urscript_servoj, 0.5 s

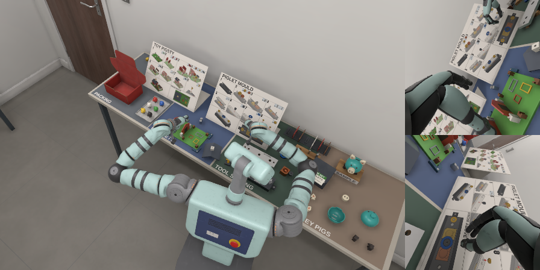R joints 95 31 -56 93 71 -90 46, 614 50 127, 38 -19 -90, 60 79 9, 14, tips 13 26 105, 17 53 105, 3 53 106. L joints -15 79 50 130 94 -66 20, 461 400 170, 39 15 -91, -85 44 -30, 81, tips 13 10 103, 18 -89 104, 3 -90 105. Torso joints 134. Base. Camera -445 -56 1420, 57 21 -80, 37 -93 2
servoj([1.6493, 0.5389, -0.9850, 1.6315, 1.2414, -1.5657, 0.8022]) # right
rq_move(211) # right
set_thumb([0.013, 0.026, 0.105]) # right
set_index([0.017, 0.053, 0.105]) # right
set_middle([0.003, 0.053, 0.106]) # right
servoj([-0.2610, 1.3867, 0.8743, 2.2701, 1.6451, -1.1477, 0.3568]) # left
rq_move(0) # left
set_thumb([0.013, 0.010, 0.103]) # left
set_index([0.018, -0.089, 0.104]) # left
set_middle([0.003, -0.090, 0.105]) # left
set_torso([0.134])
set_base([0.000, 0.000, 0.0000])

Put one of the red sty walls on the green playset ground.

servoj([1.6521, 0.5333, -0.9869, 1.6234, 1.2410, -1.5654, 0.8000]) # right
set_thumb([0.012, 0.026, 0.105]) # right
servoj([-0.2602, 1.3834, 0.8707, 2.2649, 1.6460, -1.1439, 0.3482]) # left
set_middle([0.003, -0.089, 0.105]) # left
set_base([-0.013, -0.024, -0.1326])
